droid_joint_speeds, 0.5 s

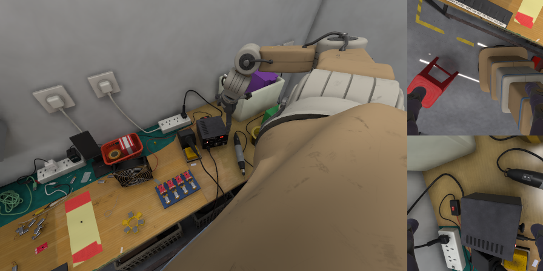R joints -8 79 -5 108 -65 -33 -40, 320 -570 152, 30 -25 -92, -70 59 -39, 126, tips 0 -82 142, 0 81 143. L joints 134 46 -116 137 -73 25 -92, 279 283 339, 0 0 -100, 0 -100 0, 126, tips 0 75 146, 0 -74 147. Torso joints 573. Base. Head -55 50. Camera 60 -65 688, 37 -53 -77, -82 -57 0

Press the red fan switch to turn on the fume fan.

[0.34, -0.11, -0.16, -0.20, -0.14, 0.08, -0.50, 0.07, 0.000, 0.026, 0.008, 0.000, -0.040, 0.010, 0.00, 0.00, 0.00, 0.00, 0.00, 0.00, 0.00, 0.00, 0.000, 0.000, 0.000, 0.000, 0.000, 0.000, 0.000, 0.000, 0.000, 0.000, 0.00, 0.00]
